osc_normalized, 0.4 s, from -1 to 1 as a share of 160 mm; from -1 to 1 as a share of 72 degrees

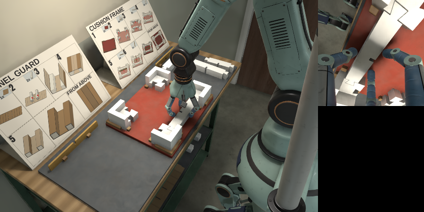R 311 3 62, 0 0 -100, 100 1 0, 57, tips 0 -39 147, 29 18 146, -30 18 146. Base. Camera -5 645 782, 39 -60 -70, -85 -53 -1

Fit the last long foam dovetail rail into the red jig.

[0.056, -0.356, 0.308, 0.006, 0.002, -0.218, 0.03, 0.000, 0.022, 0.000, -0.009, -0.003, 0.000, 0.003, -0.008, 0.000, 0.000, 0.000, 0.000]
